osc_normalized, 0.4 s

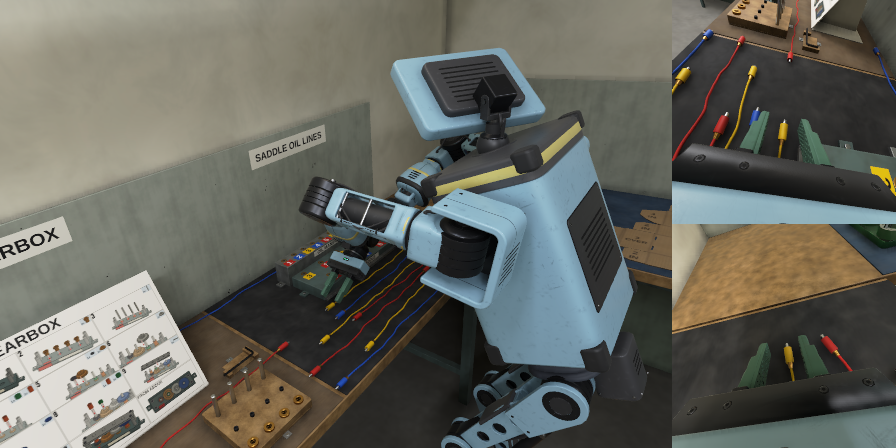R 448 -305 49, -1 -82 -58, -100 2 0, 40. L 449 204 43, 0 82 -57, 100 -1 -1, 41. Base. Camera -248 944 760, 60 -67 -44, -77 -63 -8

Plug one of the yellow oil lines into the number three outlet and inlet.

[-0.002, 0.004, -0.081, -0.004, -0.001, 0.000, 0.70, 0.027, -0.015, -0.051, 0.000, 0.000, 0.000, 0.67, 0.000, 0.000, 0.000]
